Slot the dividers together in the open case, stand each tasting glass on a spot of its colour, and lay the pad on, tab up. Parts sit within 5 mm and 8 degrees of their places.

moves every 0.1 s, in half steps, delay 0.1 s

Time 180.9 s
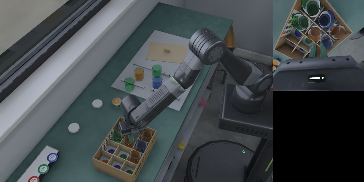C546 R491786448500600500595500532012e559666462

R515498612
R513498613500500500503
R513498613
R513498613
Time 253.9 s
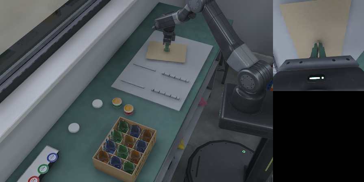C546 R544805630500600500519500598005e573683569

R495412476500496500500
R488420455500492500500
R479444431500486500500
R473470412500482500500
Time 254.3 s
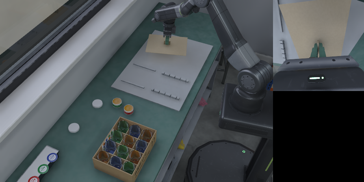C546 R543788625500600500516500599005e576671561

R468488399500480500500
R466494395500480500500
R467498392500480500500
R468498394498478501500
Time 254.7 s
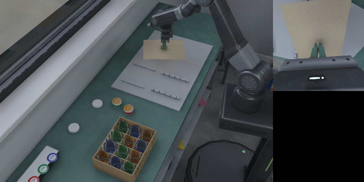C546 R536784605500600501502499600005e574662548

R468498394498478501500
R468498394500480500500
R467498392500480500500
R465498393498478501500
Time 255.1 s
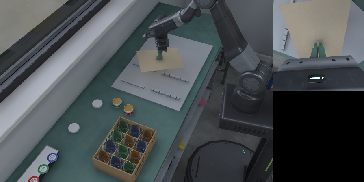C546 R529784582500600500486500599005e571657535

R466498395498478501500
R468498394500480500500
R468498394500480500500
R466498395498478501500
